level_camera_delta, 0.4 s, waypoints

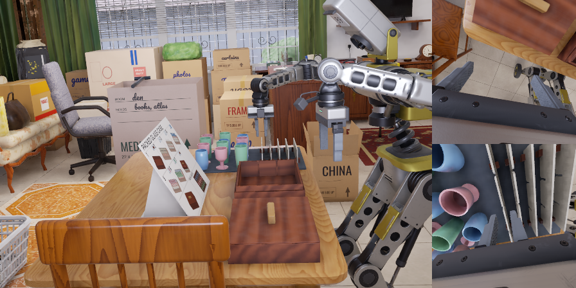R 167 475 2008, 0 100 0, 100 0 -8, 24. L 278 342 1205, 0 100 0, -6 0 100, 110. Base. Camera 1354, -2 25 97, 100 6 0

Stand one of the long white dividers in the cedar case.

R499569501 L500500500 B500500500
